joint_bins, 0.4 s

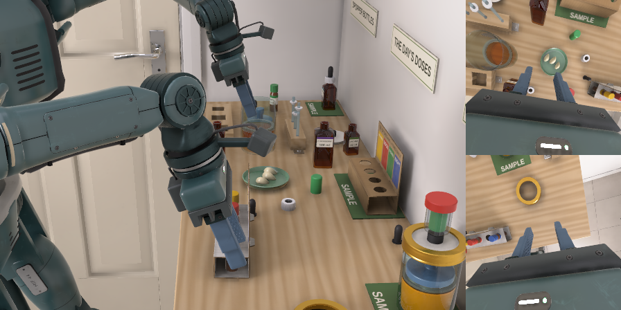R joints 106 78 -106 118 -101 73 -136, 449 -353 165, 34 -1 -94, -3 -100 0, 44. L joints 102 48 -105 111 78 -71 64, 497 188 153, 34 -2 -94, -4 -100 1, 44. Torso joints 454. Base. Camera 429 -1000 589, 2 91 -42, 100 -3 0

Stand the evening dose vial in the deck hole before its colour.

129 128 128 128 129 129 128 102 129 168 124 110 138 138 69 102 127 128 128 128
